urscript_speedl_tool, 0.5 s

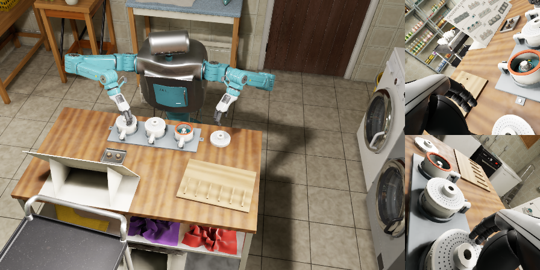R -362 1327 1403, -1 100 0, 57 0 -82, 66, tips 15 6 125, 21 87 125, 4 87 125. L 120 1265 1342, 0 100 0, 57 0 82, 52, tips 15 -13 124, 21 -80 125, 4 -81 125. Base. Camera 1418, 2 72 70, 100 -2 0

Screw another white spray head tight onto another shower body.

speedl(in_tool([0.000, 0.000, -0.001, 0.01, 0.01, -1.69]), a=5) # right
rq_move(118) # right
set_thumb([0.000, 0.008, 0.001]) # right
set_index([0.000, -0.006, 0.000]) # right
set_middle([0.000, -0.006, 0.000]) # right
speedl(in_tool([0.000, 0.000, 0.000, 0.00, 0.00, 0.00]), a=5) # left
rq_move(116) # left
set_thumb([0.000, 0.000, 0.000]) # left
set_index([0.000, 0.000, 0.000]) # left
set_middle([0.000, 0.000, 0.000]) # left
set_base([0.000, 0.000, 0.000])
